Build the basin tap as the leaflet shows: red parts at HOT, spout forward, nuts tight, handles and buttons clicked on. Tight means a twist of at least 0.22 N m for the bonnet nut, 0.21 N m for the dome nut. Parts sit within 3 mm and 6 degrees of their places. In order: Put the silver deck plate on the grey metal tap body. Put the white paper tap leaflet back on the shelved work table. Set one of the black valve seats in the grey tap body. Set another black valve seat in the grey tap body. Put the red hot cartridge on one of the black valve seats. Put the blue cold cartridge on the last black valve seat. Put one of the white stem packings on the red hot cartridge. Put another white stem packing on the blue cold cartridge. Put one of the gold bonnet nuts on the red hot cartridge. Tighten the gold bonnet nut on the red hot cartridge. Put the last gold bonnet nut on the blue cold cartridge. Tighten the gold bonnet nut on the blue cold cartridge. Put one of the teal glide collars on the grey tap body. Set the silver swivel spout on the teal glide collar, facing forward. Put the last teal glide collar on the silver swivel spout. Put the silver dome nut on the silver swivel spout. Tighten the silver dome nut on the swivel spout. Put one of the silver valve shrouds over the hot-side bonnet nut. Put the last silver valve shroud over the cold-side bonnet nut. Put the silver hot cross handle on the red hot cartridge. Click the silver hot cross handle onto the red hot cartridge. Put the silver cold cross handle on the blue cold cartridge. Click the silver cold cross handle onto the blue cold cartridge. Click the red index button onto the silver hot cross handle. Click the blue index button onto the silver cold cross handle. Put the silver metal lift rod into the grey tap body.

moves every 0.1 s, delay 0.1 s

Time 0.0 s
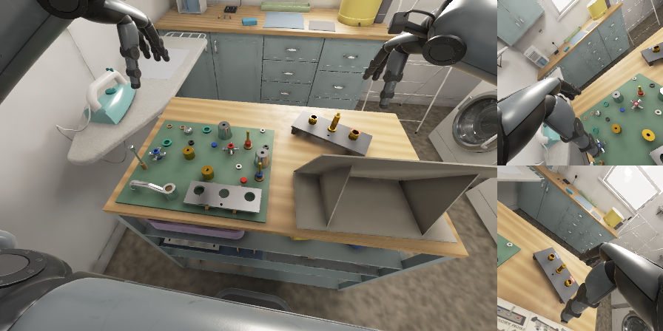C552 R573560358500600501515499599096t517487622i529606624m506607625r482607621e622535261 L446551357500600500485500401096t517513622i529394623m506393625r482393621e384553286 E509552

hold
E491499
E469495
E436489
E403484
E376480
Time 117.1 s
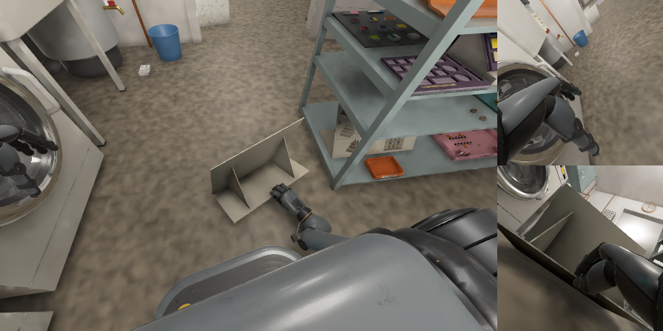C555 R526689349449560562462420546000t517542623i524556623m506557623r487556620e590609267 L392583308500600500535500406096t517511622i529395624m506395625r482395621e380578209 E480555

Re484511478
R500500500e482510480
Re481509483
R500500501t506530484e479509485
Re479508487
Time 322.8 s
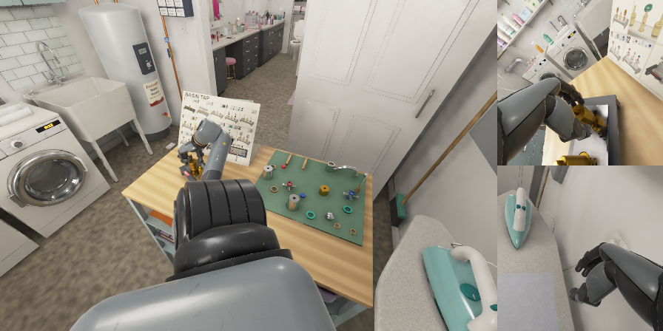C542 R630608200500600500592500540034t517521623i526572625m506572625r485572621e550601134 L435641417495600501596505471043t517483624i526423625m506423624r487460567e466611320 E577543

Lt500498500i500502500m500502500
Lt500495500i500505500m500505500
hold
Lt500495500i500505500m500505500
Lt500496500i500505500m500505500
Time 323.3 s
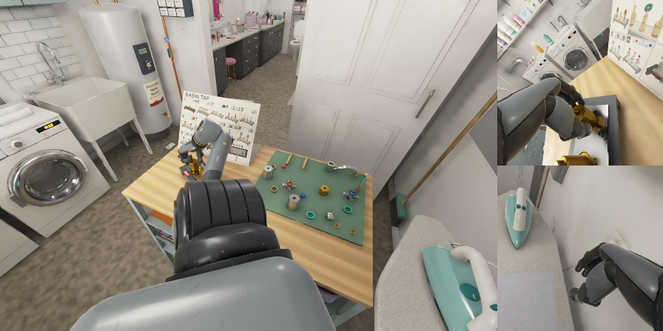C542 R630608200500600500592500540034t517521623i526572625m506572625r485572621e551601134 L435641417495600501596505471037t517480624i526426625m506426624r487460567e466611320 E577543

Lt500496500i500502500m500505500
Lt501495499i500502499m500502499
Lt502481495i499509498m500508497r500499498
Lt503468489i499516496m500514494r500500497
Lt504465486i499518495m500517493
L500499500500501500500t504464486i498520494m500519493r500500497
L500499500500511500500t505465486r500500497
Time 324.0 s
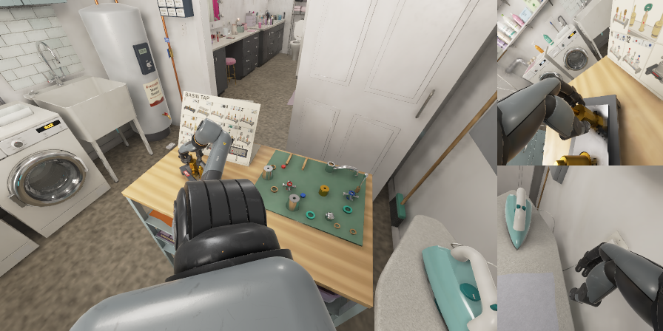C542 R630608200500600500592500540034t517521623i526572625m506572625r485572621e551601134 L435641417495600501596505471028t516475623i526430624m506430624r487460564e466611320 E577543

L500499500500525500500
L500500499500539500500r500500497
L499500499500550500500e463496464
L499500499500555500500
L499500499500557499500r500499498
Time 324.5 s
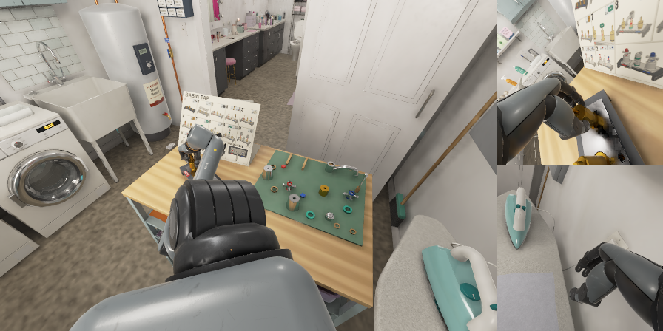C542 R630608201500600500592500540034t517521623i526572625m506572625r485572621e550601134 L435641417494600502566506425027t516475623i526431624m506431624r487460560e455612309 E577543

L499500499500557499500
L499500499500556499500
L499500499500556499500r500499498
L499500499500554499500
L499500499500554499500
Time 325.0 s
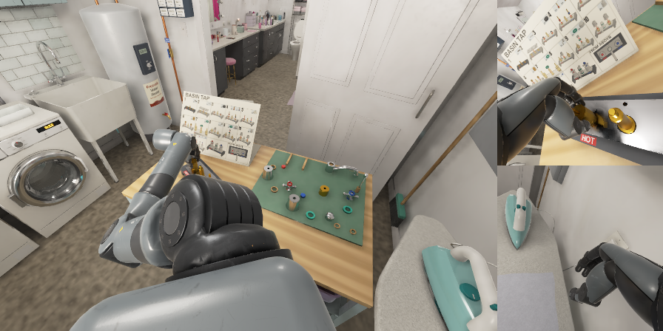C542 R630608201500600500592500540034t517521623i526572625m506572625r485572621e551601134 L436641416495600505468503405027t517475623i526431624m506431624r487458558e435597303 E577543

L500500499500554499500
L500500499499547499500
L501500499499538499500
L501499499500524500500
hold
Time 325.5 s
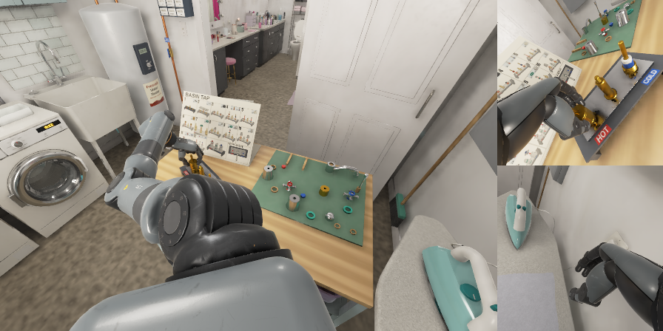C542 R630608200500600500592500540034t517521623i526572625m506572625r485572621e551601134 L435642416498600505409500459027t517475623i526431624m506431624r487458556e437583324 E577543

hold
Lt504468488i499517495m500516493r500499500
L501499499499497500500t502485496i499508498m500508497
L502499499499487500500t500501500i500499500m500500501r500501500
L502500499500474500500m500499500r500501500
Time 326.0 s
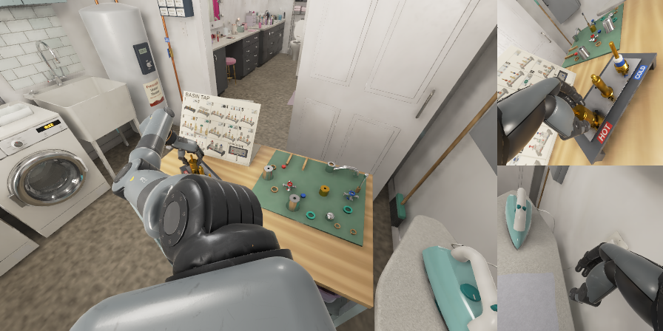C542 R630608200500600500592500540034t517521623i526572625m506572625r485572621e551601134 L435642416499600505404500471028t516475623i526431624m506431624r486457556e438582327 E577543

L501500499500460500500t501500500i500498500m500498500
L500500499500451500500t501500500i500497500m500497500e487522451
L500500500501447500500t501503500i500496500m500497500
L502500501501447500500t500507500i501493500m500494499r500501504e505525465
L503499502502447500500t500505500m500494499r500500506
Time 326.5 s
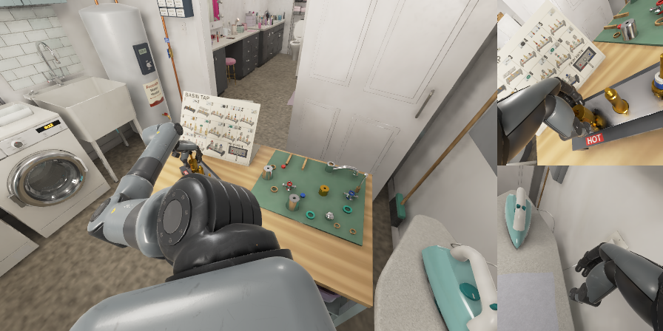C542 R630608201500600500592500540034t517521623i526572625m506572625r485572621e551601134 L436642416496600504447501415035t517478624i526427625m506427625r487458556e432591307 E577543

L503499503502447500500i500497500r500500507e528535489
L502499503501445500500i500501500m500501500r500501506
L501499502501444501500r500501504
L500499502501442502500i500501500r500501503
L500499502501442501500
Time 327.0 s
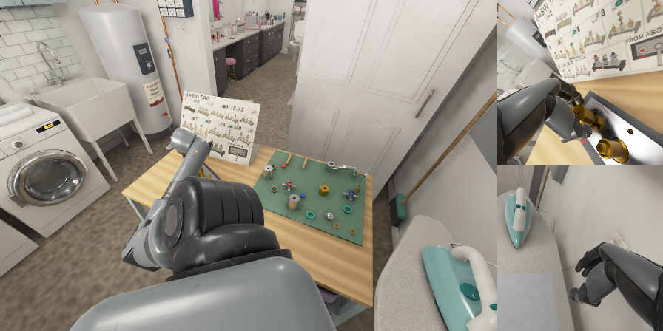C542 R630608200500600500592500540034t517521623i526572625m506572625r485572621e551601134 L436641416495600502543504410044t517483624i526423625m506423624r487460565e446607304 E577543

L500498502501449501500
L500499501500459502500
L499498501500474502500
L499498500500488501500
hold
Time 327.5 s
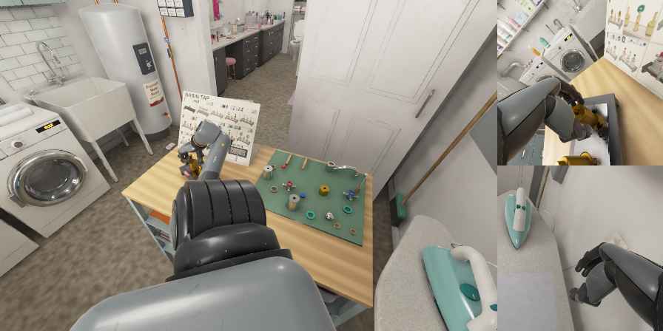C542 R630608200500600500592500540034t517521623i526572625m506572625r485572621e550601134 L435641417495600500595505469043t516483624i526424625m506424624r487460566e463611319 E577543

hold
hold
Lt500495500i500505500m500504500
hold
Lm500504500
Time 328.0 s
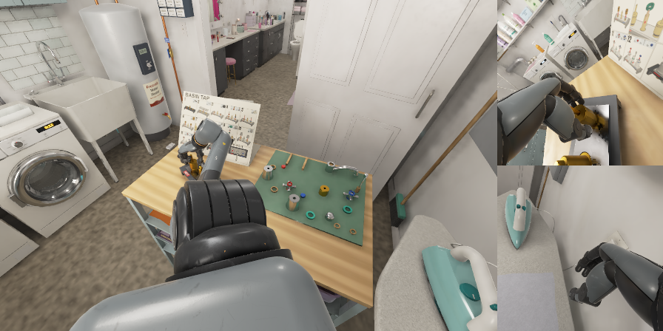C542 R630608200500600500592500540034t517521623i526572625m506572625r485572621e551601134 L435641417495600500596505472042t517483624i526424625m506424624r487460566e464610320 E577543

Lt500496500i500505500m500504500
Lt500496500m500504500
Lt500496500i500502500m500504500
Lt500499500m500501500
Lt502485496i499508498m500506498r500500499
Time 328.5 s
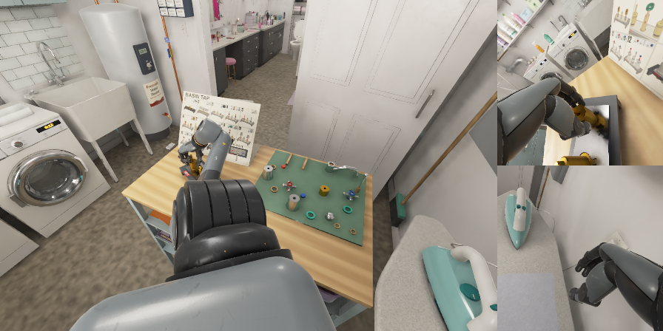C542 R630608200500600500592500540034t517521623i526572625m506572625r485572621e551601134 L435641417495600500596505472031t516477624i526429625m506430625r487460566e464610320 E577543

Lt503473491i499514496m500512495r500500497
Lt503474492
L500500500500503500500i499514496m500513495r500500497
L500500500500508500500m500512496r500500497
L500499500500512500500
L500499500501514500500r500500497
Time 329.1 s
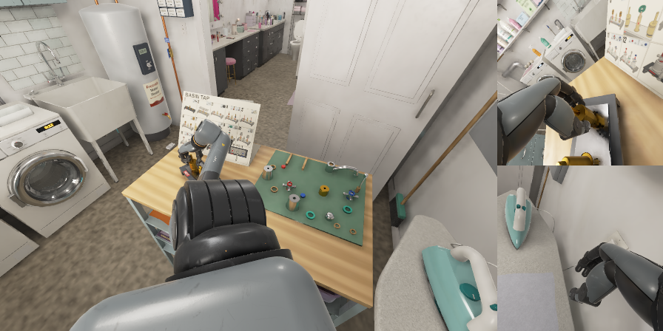C542 R630608200500600500592500540034t517521623i526572625m506572625r485572621e551601134 L435641417494600500593505464028t517475623i526431624m506431624r487460562e463611319 E577543

L500500500501518500500
L500500500500522500500r500500497
L500500500500525500500t503473491i499515496m500513495r500499497e480497482
L500500500500526500500t502475492i499514497m500512496
L500499500500526500500t503473491i499515496
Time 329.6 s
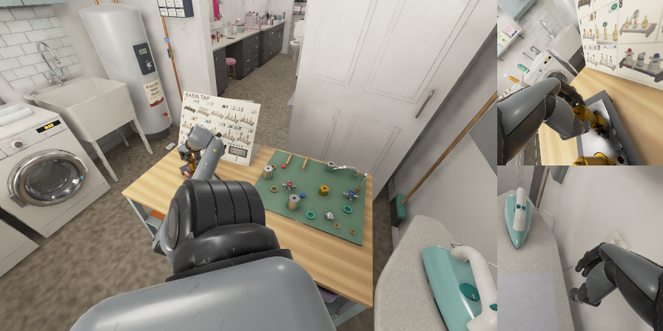C542 R630608201500600500592500540034t517521623i526572625m506572625r485572621e551601134 L435641417494600502576506435027t517475623i526431624m506431624r487460558e456611311 E577543

L500500500500526500500t503470490i499516496m500514495r500499499
L500500500500526500500t503473491i499515496m500513495
L500500500500526500500t503470489i499516495m500514494r500498499
L500500500501519500500t503473491i499514496m500512496
L500499500501509499500t502475492
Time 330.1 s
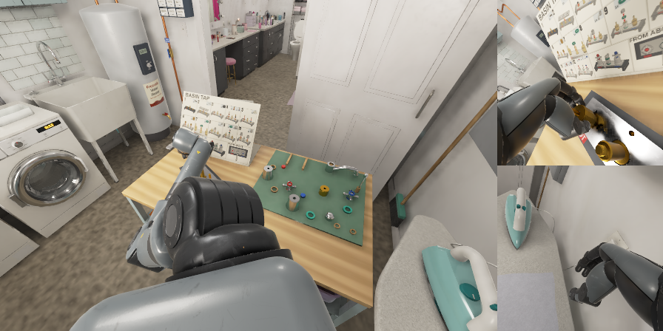C542 R630608201500600500592500540034t517521623i526572625m506572625r485572621e551601134 L436641417494600504533505406027t517475623i526431625m506431624r486457556e446607303 E577543

Lt502472490i499515495m500513495
L500500500500500500500t503468488i499517495m500515494
Lt503465486i498519494m500517493
hold
L500500500500505500500
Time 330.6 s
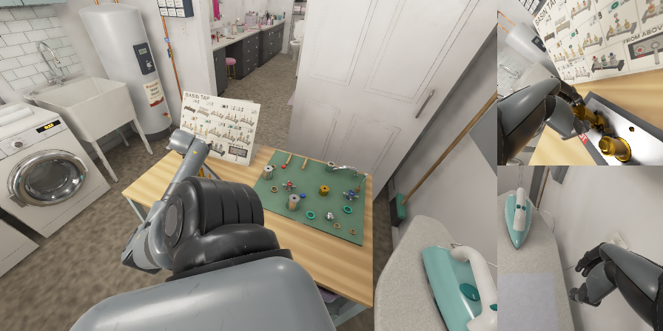C542 R630608200500600500592500540034t517521623i526572625m506572625r485572621e551601134 L436641416494600504529506404027t517475623i526431624m506431624r486457556e444606302 E577543

L500500500500512500500
L501500500500516500500
L501500500500517500500
L501499500500513500500
hold
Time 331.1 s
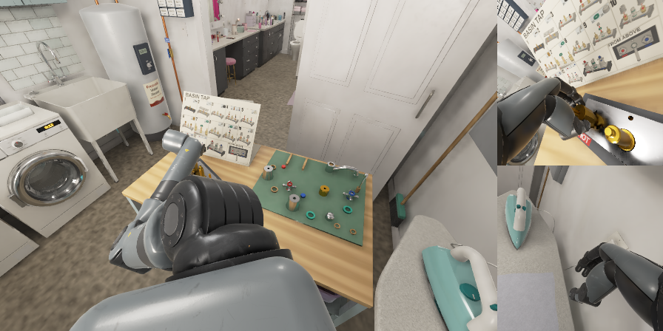C542 R630608201500600500592500540034t517521623i526572625m506572625r485572621e551601134 L436641416495600505506505400027t517475623i526431624m506431624r486457556e440603301 E577543

L501499500500502500500
hold
hold
L500500500500507500500e493493500
L501500500500516500500
L501500500500522500500
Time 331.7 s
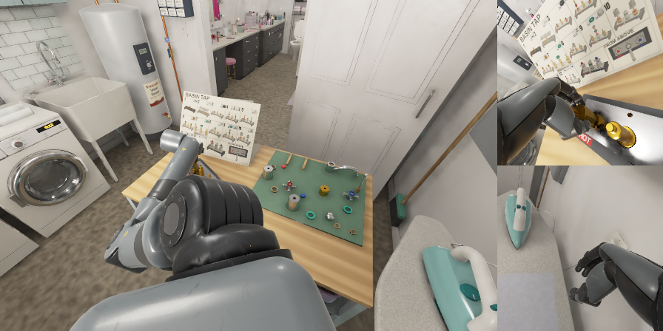C542 R630608200500600500592500540034t517521623i526572625m506572625r485572621e551601134 L436641416495600505500505400027t517475623i526431624m506431624r486457556e438601301 E577543

L501500500500523500500
L501499500500517500500
L501499499500509500500
Lt499466486
hold
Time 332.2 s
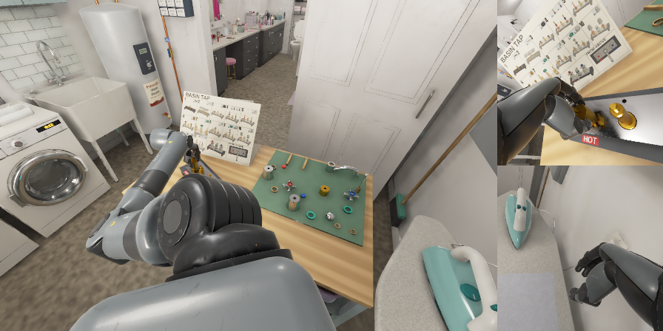C542 R630608200500600500592500540034t517521623i526572625m506572625r485572621e551601134 L436641416495600505470504405027t520475623i526431625m506432624r486457556e433594302 E577543

hold
L502500499500507500500
L502500499500517500500
L502500499500518500500
Lt497466487
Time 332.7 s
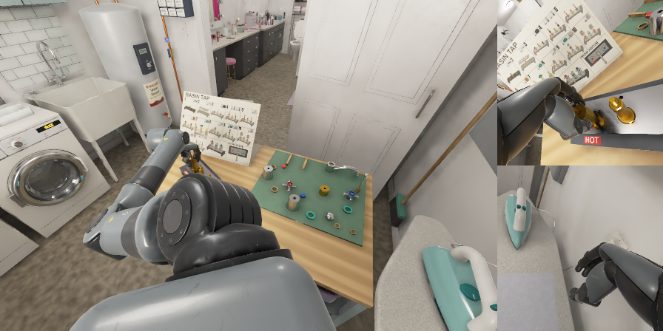C542 R630608200500600500592500540034t517521623i526572625m506572625r485572621e551601134 L436641416496600506456503410027t520474623i526431625m506432624r486457556e432592304 E577543

hold
L502500499500502500500
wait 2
Lt498468488m500515494
Lt497484496i499509498m500507498
Lt500501500i500499500m500500501
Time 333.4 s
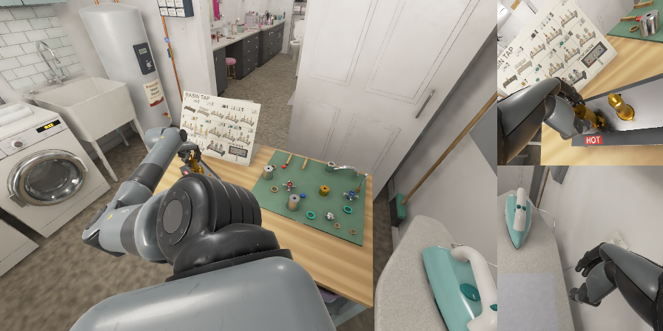C542 R630608200500600500592500540034t517521623i526572625m506572625r485572621e551601134 L436641416496600506453503412027t520475623i526431625m506432624r486457556e431591305 E577543

Lm500499500
L502500499t500501500i500498500m500498500
Lt500501500i500498500m500499499
Lt500502500i500496500m500498499
Lt499509500i501492500m500491500r500502504
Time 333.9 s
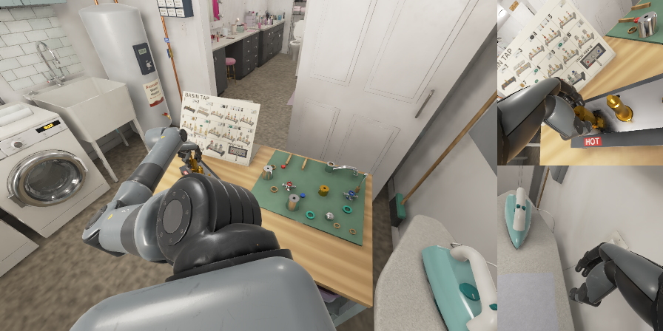C542 R630608200500600500592500540034t517521623i526572625m506572625r485572621e551601134 L436641416496600506452503413032t519478624i526429625m506429625r486457556e431591305 E577543

Lt498509500i501494500m500491500r500503506
Lt498506500m500495500r500502507
Li500499500m500499500r500501506
Lt499499500r500500505
hold
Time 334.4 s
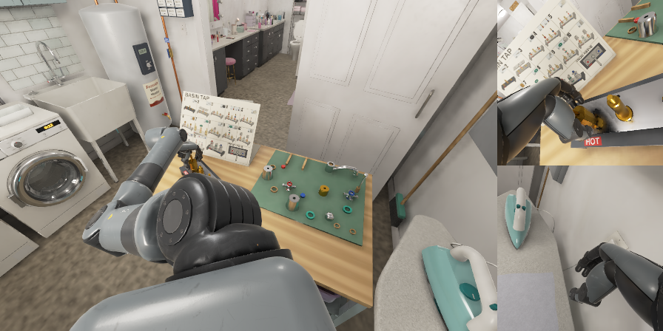C542 R630608200500600500592500540034t517521623i526572625m506572625r485572621e551601134 L436641416496600506452503413048t518486624i526422625m506421624r487459563e431591305 E577543

hold
hold
L500496500
L500490500
L502479500
L506467500e498497501
